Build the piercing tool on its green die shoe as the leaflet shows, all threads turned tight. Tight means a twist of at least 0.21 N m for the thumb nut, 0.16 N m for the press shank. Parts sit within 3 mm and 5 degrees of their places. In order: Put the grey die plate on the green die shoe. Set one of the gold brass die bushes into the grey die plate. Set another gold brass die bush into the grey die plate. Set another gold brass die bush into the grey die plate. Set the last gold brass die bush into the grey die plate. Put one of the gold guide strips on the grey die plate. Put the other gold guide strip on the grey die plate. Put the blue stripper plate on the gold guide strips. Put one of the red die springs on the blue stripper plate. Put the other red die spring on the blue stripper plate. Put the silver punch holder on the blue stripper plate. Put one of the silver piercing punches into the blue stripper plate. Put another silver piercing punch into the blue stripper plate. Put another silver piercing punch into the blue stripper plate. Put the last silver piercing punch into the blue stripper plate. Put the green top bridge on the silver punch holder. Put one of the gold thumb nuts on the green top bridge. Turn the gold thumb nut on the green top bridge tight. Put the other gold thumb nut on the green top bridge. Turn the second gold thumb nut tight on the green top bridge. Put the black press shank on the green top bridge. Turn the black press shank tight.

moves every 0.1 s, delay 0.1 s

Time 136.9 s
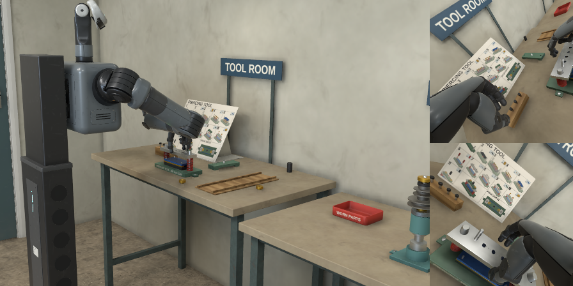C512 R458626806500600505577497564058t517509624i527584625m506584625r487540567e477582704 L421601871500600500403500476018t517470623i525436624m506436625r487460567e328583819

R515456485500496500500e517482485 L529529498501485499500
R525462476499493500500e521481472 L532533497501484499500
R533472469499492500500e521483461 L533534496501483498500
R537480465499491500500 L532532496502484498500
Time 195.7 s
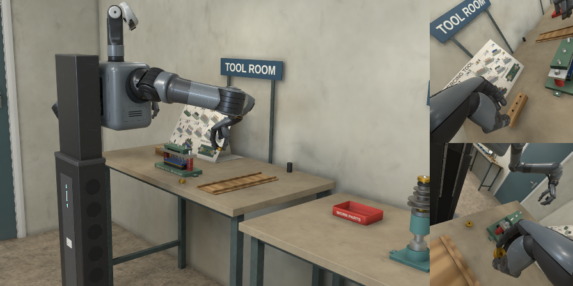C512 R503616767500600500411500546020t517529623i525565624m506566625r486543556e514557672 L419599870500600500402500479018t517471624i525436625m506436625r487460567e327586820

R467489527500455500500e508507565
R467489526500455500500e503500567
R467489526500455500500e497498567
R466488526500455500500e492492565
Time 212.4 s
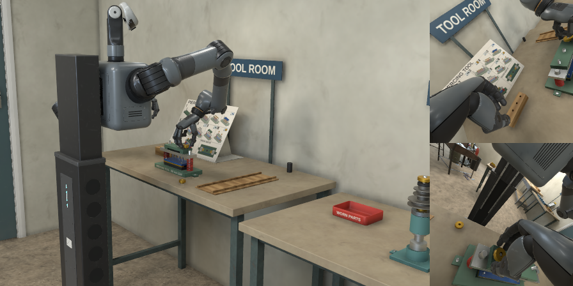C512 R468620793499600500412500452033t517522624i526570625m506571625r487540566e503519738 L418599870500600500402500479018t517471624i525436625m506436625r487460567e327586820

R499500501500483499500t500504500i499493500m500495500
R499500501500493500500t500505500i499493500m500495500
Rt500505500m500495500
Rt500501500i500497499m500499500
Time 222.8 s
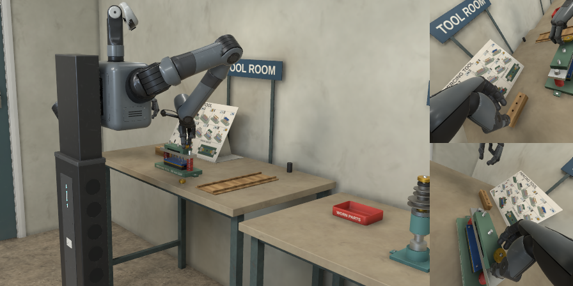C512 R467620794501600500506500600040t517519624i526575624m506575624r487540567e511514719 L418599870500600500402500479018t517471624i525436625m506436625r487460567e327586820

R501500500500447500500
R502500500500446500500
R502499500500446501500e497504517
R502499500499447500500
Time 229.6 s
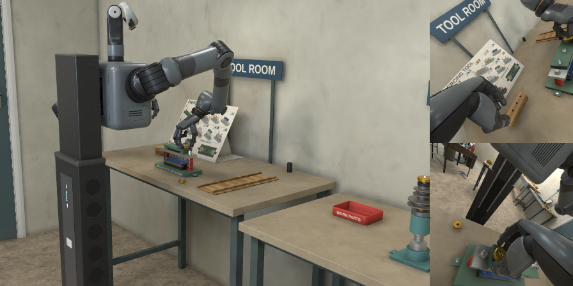C512 R468621793500600500410500457032t516523624i526572624m506570625r487540567e504519738 L418599870500600500402500479018t517471624i525436625m506436625r487460567e327586819

R500499500500487500500i500496500m500494500
Rt500504500i500496500m500494500
R500500500500499500500t500505500i500496500m500499499
Rt501500500i500496500
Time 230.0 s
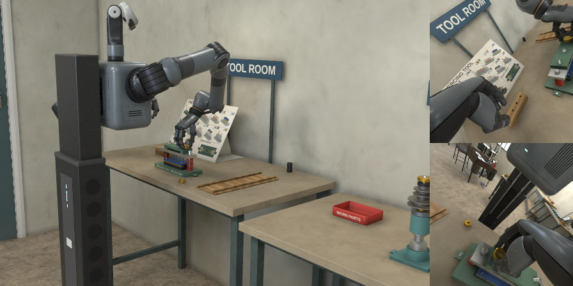C512 R468620794500600500419500442024t516526624i525567624m506566626r487540567e500521743 L418599870500600500402500479018t517471624i525436625m506436625r487460567e327586819

Ri500496500
Rt500505499i500499500m500495499
R500500500500503500500t500510497i500498499m500493498r500501498
R501500500500513500500t500512497i500497499r500500497e504496493
R500500500500525500500
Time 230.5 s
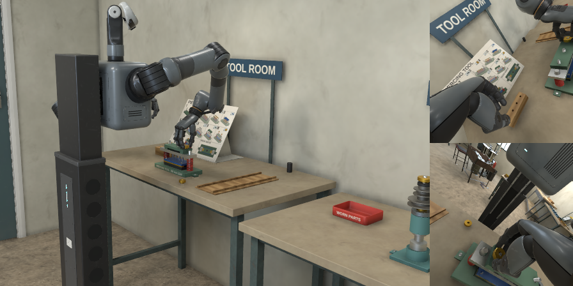C512 R468620794500600500418500443023t517527624i525566625m506566625r487540566e500521743 L418599870500600500402500479018t517471624i525436625m506436625r487460567e327586819

R500500500501539500500r500500497
R500500500501549500500t502511498i500496499m500493498r500500497
R499500500500552501500r500500497
R499500501500552501500t502512497i500495498m500492497r500500497
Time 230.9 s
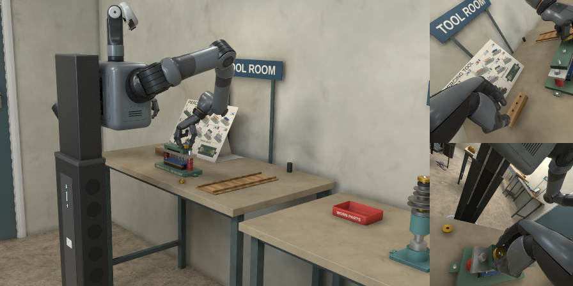C512 R468621794500600500400500494022t516528623i525566625m506566625r487540562e507518732 L419599870500600500402500479018t517471624i525436625m506436625r487460567e327586820

R499500501501552500500t501514496i500494498r500500497
R499500501501553500500
R499500501501553500500i500495499r500501498
R499500501501552500500
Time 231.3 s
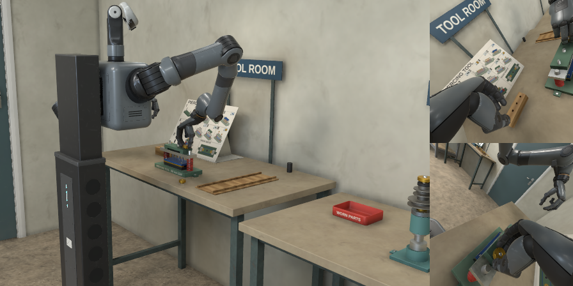C512 R468621794500600499426500567021t516527624i525565624m506565625r487540559e511514718 L419599870500600500402500479018t517471624i525436625m506436625r487460567e327586820

R499500502501552500500
R499500502500553500500t503514497r500501499
R499500502500552500500
R499500501500552500500
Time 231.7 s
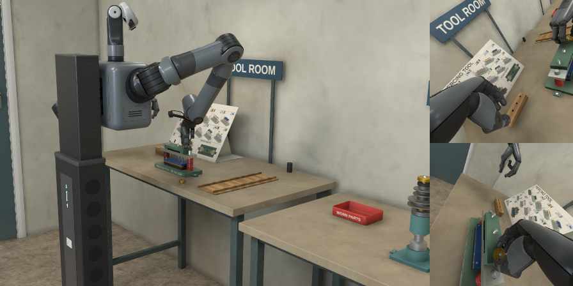C512 R467621794499600499497500600021t516527623i525565624m506565625r487541558e511513716 L419599870500600500402500479018t517471624i525436625m506436625r487460567e327586820

R499500501500552499500e489510537
R500500501500552499500e485510541
R500500501500553499500
R500500501500553499500e484518537
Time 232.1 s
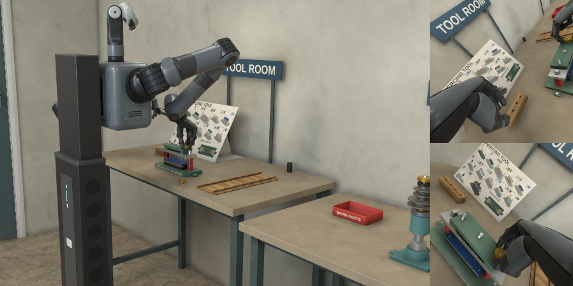C512 R468621794499600500569501572021t517528624i525565624m506565625r487542557e508517730 L418599870500600500402500479018t517471624i525436625m506436625r487460567e327586820

R500500501500552500500
R500500501500549500500t501510497i500496499m500495498r500501500e486519526
R500500500500535500500t500503500i500499500m500498500r500501500
R500500500500519500500t500499500i500501500m500501500r500499500
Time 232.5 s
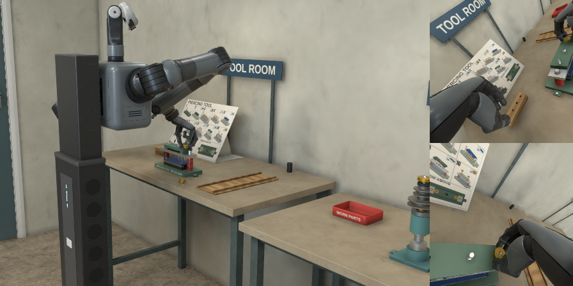C512 R468621794499600500600501503021t517528624i525565624m506565625r487542557e502526743 L418599870500600500402500479018t517471624i525436625m506436625r487460567e327586819

R500500500500508500500t500499500i500502500m500501500r500499500
Rt500498500i500502500m500502500
Rt500498500i500503500m500502500
Rt500494500i501506500m500506500r500500502
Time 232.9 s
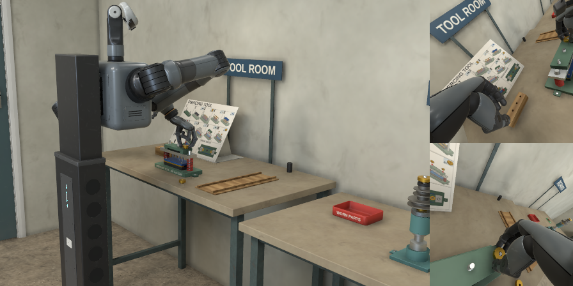C512 R468620794500600500599500485026t517525624i525568624m506568625r487542557e501528745 L418599870500600500402500479018t517471624i525436625m506436625r487460567e327586819

Rt500493499i501508500m500507499r500499505
Ri500505500r500499505
Rt500497500r500499506
R500500500500498500500m500501500r500499505
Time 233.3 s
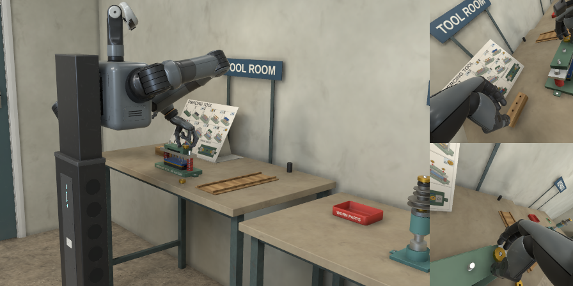C512 R468621794500600500599500485040t516519623i526575625m506574624r487541562e501528745 L418599870500600500402500479018t517471624i525436625m506436625r487460567e327586819

R500500500500488500500r500500504
R500500500500475500500
R500500500500461499500e508482484
R500499500500450499500
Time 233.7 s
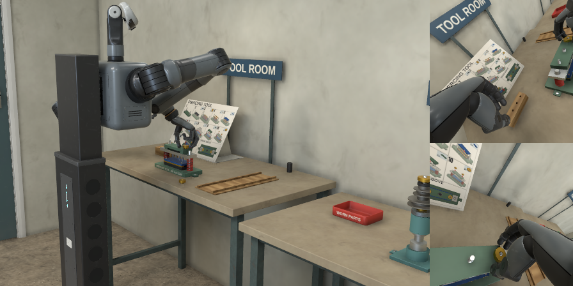C512 R468621794500600500599500512041t516518624i526575625m506575624r487540566e502526743 L418599870500600500402500479018t517471624i525436625m506436625r487460567e327586819

R499499499500446500500e514479468
R499499499500445500500
R499500499500445500500e517486459
R499500499500445500500
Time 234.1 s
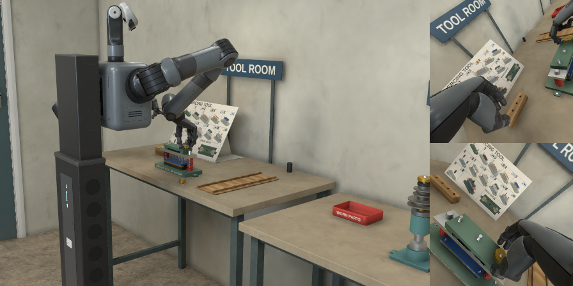C512 R467621794501600500560500580041t516518624i526575625m506575624r487540566e507518730 L418599870500600500402500479018t517471624i525436625m506436625r487460567e327586820

R500500499500445500500e510491464
R501500499500445501500
R501500499500444501500
R501500500500445500500
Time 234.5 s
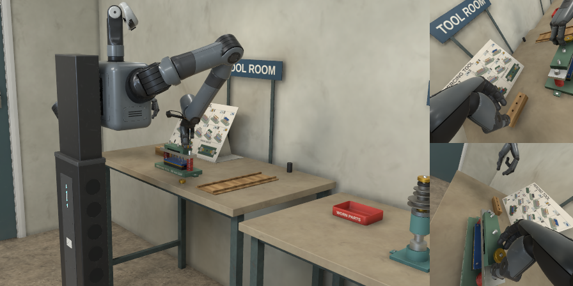C512 R467621794501600500481500598041t516518624i526575625m506575624r487540566e512514716 L418599870500600500402500479018t517471624i525436625m506436625r487460567e327586820

R502500500500445500500
R502500500499445500500e496505520
R502500500499445500500
R502500500499445500500
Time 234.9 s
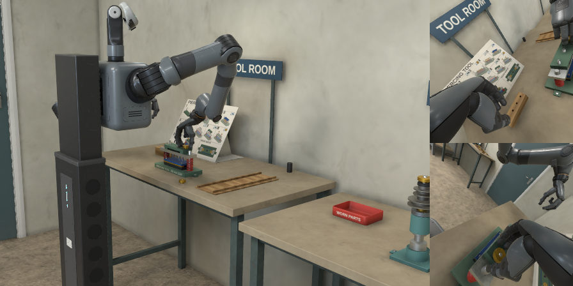C512 R467621793501600500415501552041t516518624i526575625m506575624r487540566e511514719 L418599870500600500402500479018t517471624i525436625m506436625r487460567e327586820

R501499501499445500500
R500499502499445500500
R500500502499446500500e477509542
R500500501499445500500t500503500i500498500m500498500
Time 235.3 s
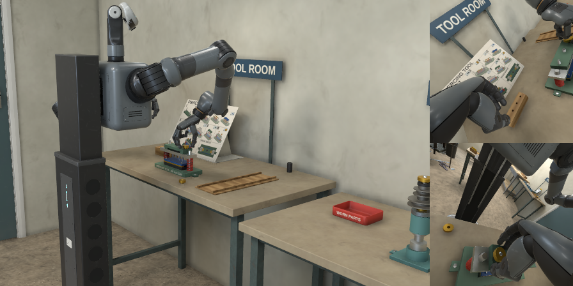C512 R468621793500600501404500472041t516518624i526575625m506575624r487540566e506519734 L418599870500600500402500479018t517471624i525436625m506436625r487460567e327586820

R500499501499445499500t500506500i500495500m500495500
R499500501499447499500
R499500501499461499500t500506500i500495500m500495500
R499499501500477500500t500505500i500496500m500495500
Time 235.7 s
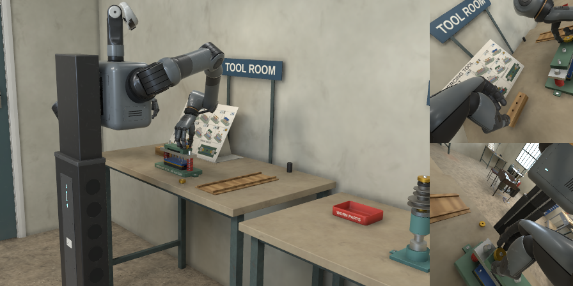C512 R468621794500600500452500412031t516523624i526571625m506571624r487540566e495521749 L418599870500600500402500479018t517471624i525436625m506436625r487460567e327586819

R499499501500490500500t500505500i500496500m500495500
Rt500500499i500496500m500495500
Ri500495500m500495500
R500500500500500500500t501508498i500498499m500498499
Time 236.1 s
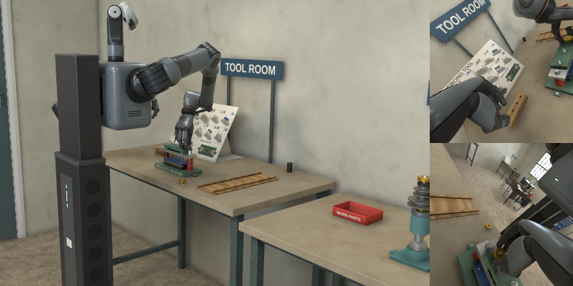C512 R468621794500600500465500406025t516525624i525567625m506566625r487540566e491521752 L418599870500600500402500479018t517471624i525436625m506436625r487460567e327586819

Rt502524493i499492497m500492496r500500498
R500500501500501500500t504537486i499485495m500486493r500500497
R500500500500510500500t505539483i499482494m500483492e503499497
R499500498500522500500i498481494m500482492r500500497
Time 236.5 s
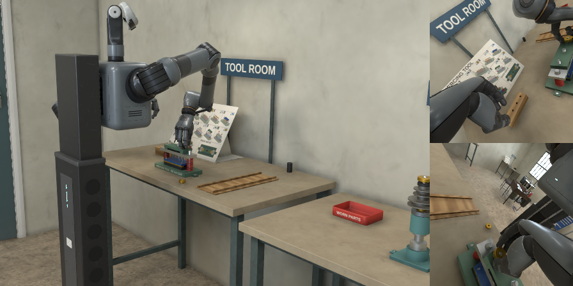C512 R468621794500600500463500407020t516529623i525566624m506565624r487541564e491521752 L418599870500600500402500479018t517471624i525436625m506436625r487460567e327586819

R499500498501536500500i498480493r500500497
R499500499501545500500
R500500499500549501500t507537483r500500497e524496471
R500500500500550501500
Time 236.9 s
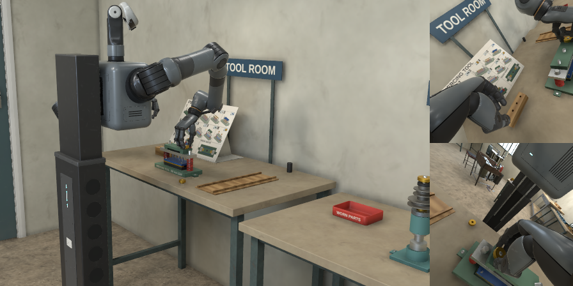C512 R468621794501600500418500442020t515529623i525566624m506565624r487541561e499521745 L419599870500600500402500479018t517471624i525436625m506436625r487460567e327586819

R499500500501550500500
R500500500501551500500r500501498
R500500501501550501500
R500499501501548501500
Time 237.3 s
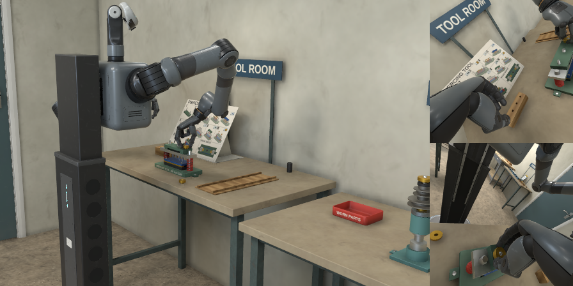C512 R468621793500600499401501515020t515529623i525566624m506565624r487541558e508518730 L419599870500600500402500479018t517471624i525436625m506436625r487460567e327586819

R500499501501531500500r500501498
R500499501500511500500
R500499502500502500500
Rt510537483r500501500
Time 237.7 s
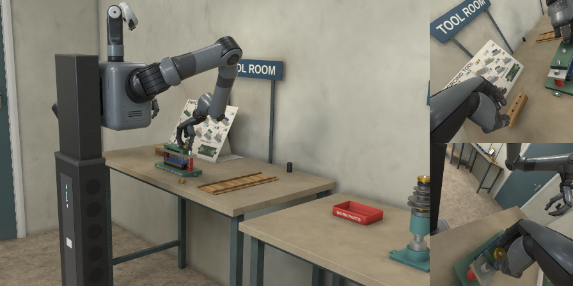C512 R468621793500600499413500550019t513529623i525565624m506565624r486542556e511515721 L418599870500600500402500479018t517471624i525436625m506436625r487460567e327586820

R501499501
R501499501501501500500
R499500501500512500500
R498500501500525500500
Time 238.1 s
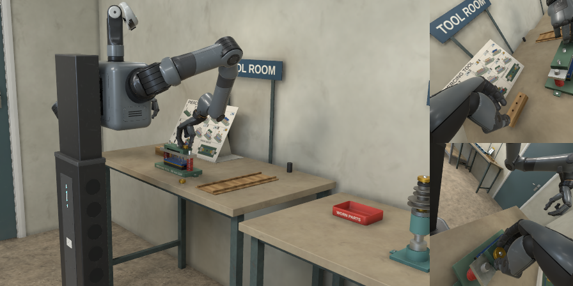C512 R468621793500600500415500552019t514529623i525565624m506565624r486543556e511516720 L418599870500600500402500479018t517471624i525436625m506436625r487460567e327586819

R498500501500531500500t511537483m500482491
R498500501500533500500
R498500501500533500500
R498500501501533500500
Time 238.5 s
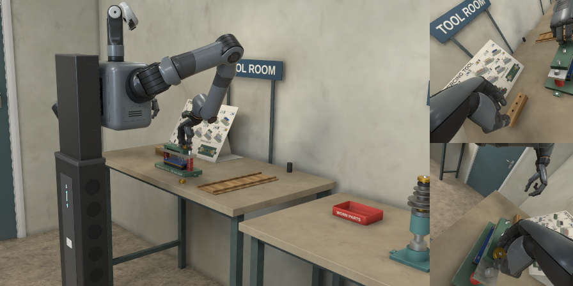C512 R467621794500600499447500585020t516529623i525565624m506564624r486543556e512513716 L419599870500600500402500479018t517471624i525436625m506436625r487460567e327586820

R498500501501533500500
R498500501500532500500
R498500502500532500500
R499500502500531500500
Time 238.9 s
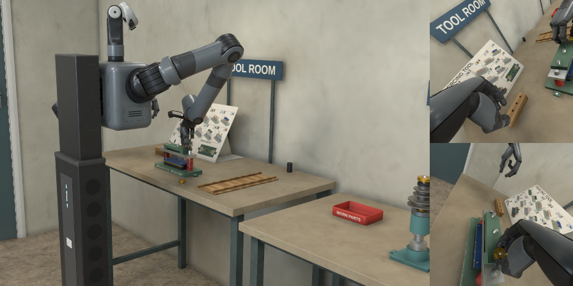C512 R467621793500600500493500600019t513529623i525564624m506565624r486543556e512513715 L419599870500600500402500479018t517471624i525436625m506436625r487460567e327586820

R499500501500521499500t514538483i499483494
hold
Rt516538482
Rt509537483i499485494m500480491
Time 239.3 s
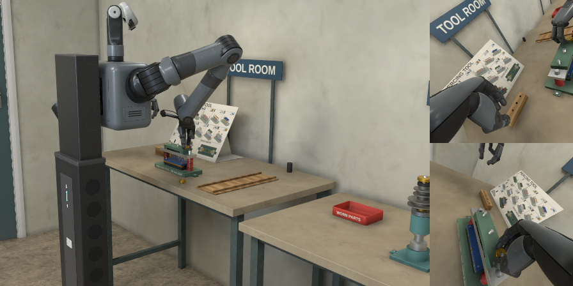C512 R466621794500600499516500599018t519530623i525562624m506566624r486543556e511514719 L418599870500600500402500479018t517471624i525436625m506436625r487460567e327586819

R502499500501502500500
R502500500500508500500t505535483
R502500500500514500500
R502500500500511500500
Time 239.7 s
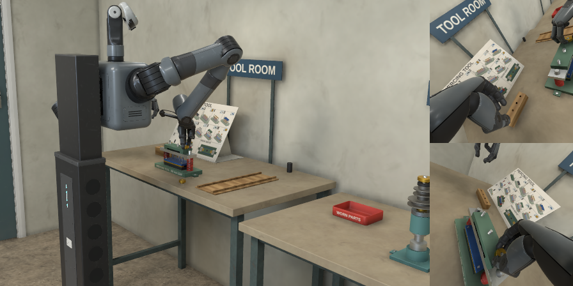C512 R466621794500600500523500597018t519530623i525562624m506566624r486543556e511515720 L418599870500600500402500479018t517471624i525436625m506436625r487460567e327586819

hold
R503500500500502500500
hold
Rt505529489i499489496m500482493
